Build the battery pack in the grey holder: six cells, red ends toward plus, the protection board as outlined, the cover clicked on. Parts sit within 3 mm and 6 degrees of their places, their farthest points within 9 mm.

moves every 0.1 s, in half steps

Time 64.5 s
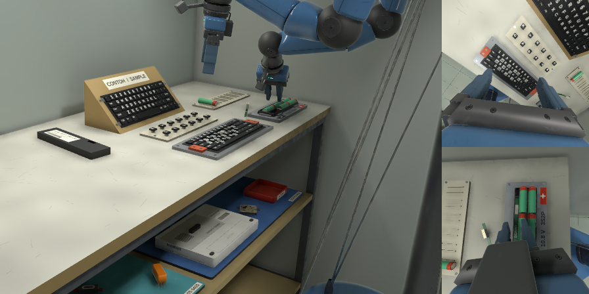C519 R551601672516582555596499473026e617531627 L497564584490599508493491599094e567528538

R451480501501464504500
R449482500503462501500
R442486500502462499500
R439490502500464500500
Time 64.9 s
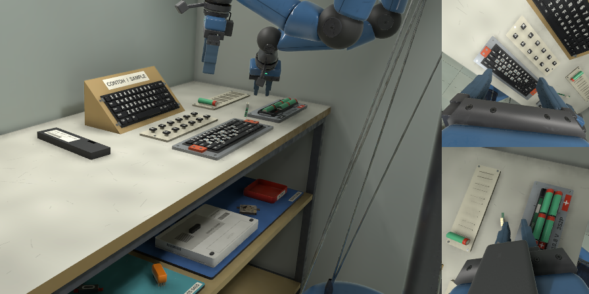C519 R539598672499581559600500501026e617531626 L497564584490599508493491599094e567528538

R437492503501464502500
R439492502501464502500
R438494500500464500500
R436494501500464500500
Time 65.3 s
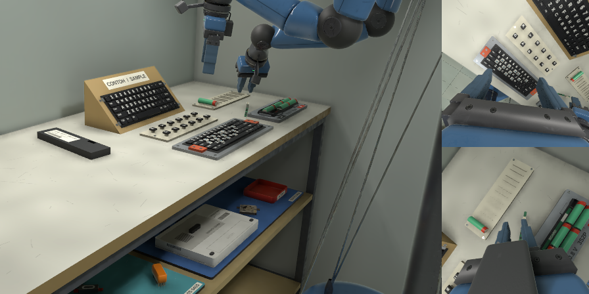C519 R525596673483581556596500528026e612530627 L497564584490599508493491599094e567528538

R438496500501464502500
R437498498501464502500
R440500499500464500500
R441500501500462500500
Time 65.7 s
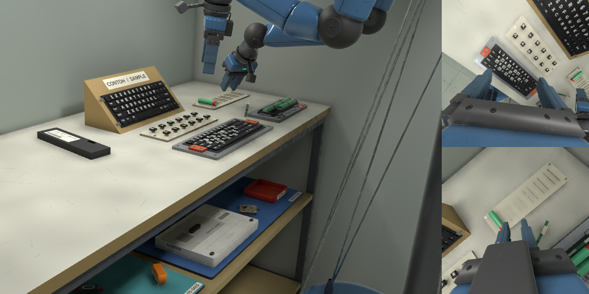C519 R511596673468581550584500554026e607529629 L497564584490599508493491599094e567528538

R446502499501462502500
R448502498501464502500
R454504498500464500500
R461506498500464500500
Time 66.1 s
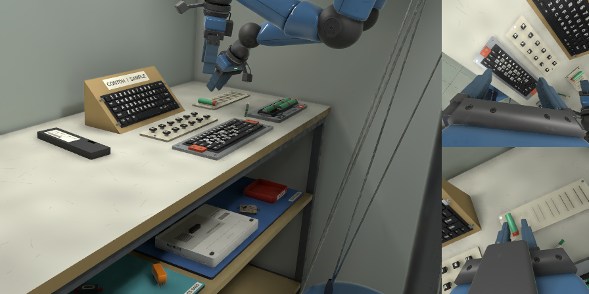C519 R500597673455580539566500575026e602527631 L497564584490599508493491599094e567528538

R471508498501466502500
R480508499501470502500
R490510497500478500500
R497510499500486500500
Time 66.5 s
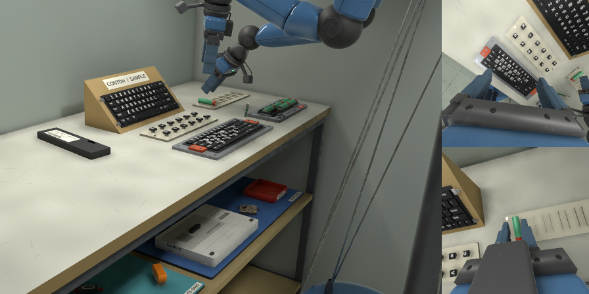C519 R496599672448580530550500586026e600527633 L497564584490599508493491599094e567528538

R500514500
R499514498
R499510498
hold
